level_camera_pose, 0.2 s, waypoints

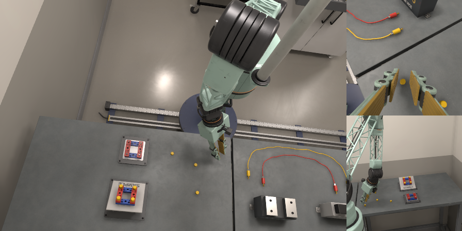R 365 1169 358, 34 88 -34, -70 0 -72, 30. Base. Camera 1226, 11 90 42, 99 -12 0
R591792340534588466430500428030 B500500500

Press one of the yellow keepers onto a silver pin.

R591793340535587466430500429030
